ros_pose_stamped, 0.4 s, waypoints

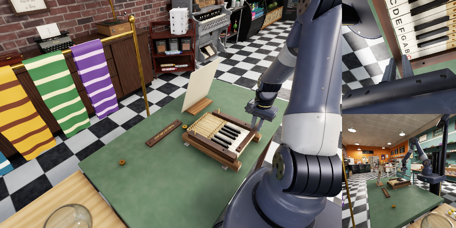R 257 -293 141, 0 0 -100, 100 -1 0, 17. Base. Camera 97 386 712, 57 -55 -61, -73 -68 -6
pose: {position: {x: 0.2567, y: -0.2935, z: 0.1409}, orientation: {x: 0.709, y: 0.705, z: 0.000, w: 0.001}}
gripper: {position: 0.0168}
base: {forward: 0.0000, left: 0.0000, turn_left: 0.000}

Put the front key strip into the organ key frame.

pose: {position: {x: 0.2572, y: -0.2949, z: 0.1404}, orientation: {x: 0.709, y: 0.705, z: 0.000, w: 0.000}}
gripper: {position: 0.0003}
base: {forward: -0.0042, left: 0.0082, turn_left: -0.002}
